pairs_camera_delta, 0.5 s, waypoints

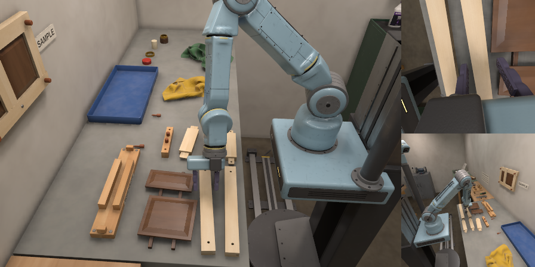R 39 151 902, 0 98 20, -100 1 -4, 48. Base. Camera 745, 2 -77 -63

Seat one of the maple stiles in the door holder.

position x=-4 y=+29 z=+23 rotation rx=-0.3 ry=+0.5 rz=+0.1 | base forward=+0 left=+0 turn_left=+0.0
